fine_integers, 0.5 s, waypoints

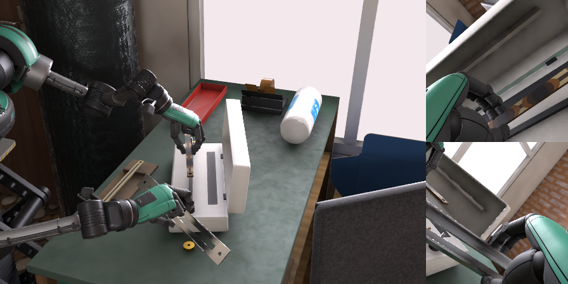R 645 -206 130, 44 42 -79, 57 54 61, 34, tips 15 21 124, 24 70 126, 6 70 126, -10 43 56, -22 42 51. L 617 76 129, 5 0 -100, -98 -19 -5, 11, tips 16 -35 124, 23 -60 125, 6 -60 125, -10 -42 56, -22 -42 51. Base. Camera 854 -1092 847, -12 85 -50, 99 14 -1
64501,-20597,13026,10881,25278,8709,3380,1516,2140,12436,2437,7011,12557,610,7029,12582,-984,4343,5567,-2200,4213,5059,61692,7581,12927,-23973,19814,-568,1057,1564,-3452,12392,2294,-6029,12517,606,-5989,12543,-1013,-4235,5588,-2210,-4213,5069,0,0,0

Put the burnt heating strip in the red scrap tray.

64429,-20545,13147,10877,25273,8702,1982,1902,5711,11171,2194,5286,12037,547,5415,12018,-994,4366,5552,-2167,4215,5058,55388,18549,28388,-20709,17952,-4569,0,1687,-5441,11609,2198,-5025,12102,553,-4957,12095,-1060,-4186,5655,-2156,-4172,5089,5,-1,-5
